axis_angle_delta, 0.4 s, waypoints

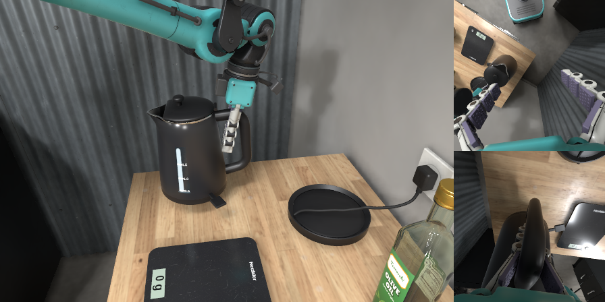R 722 -298 162, -13 15 -98, -76 -65 0, 1. L 611 -57 476, 0 0 -100, 0 100 0, 116. Camera 250 -677 531, 65 53 -54, 61 -79 -3

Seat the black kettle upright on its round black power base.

right position: -0.7 -8.5 0.5; rotation: 0.03 0.04 -1.00 28.9; gripper: 0.0
left position: -0.1 0.0 0.0; rotation: -0.40 -0.91 0.03 0.1
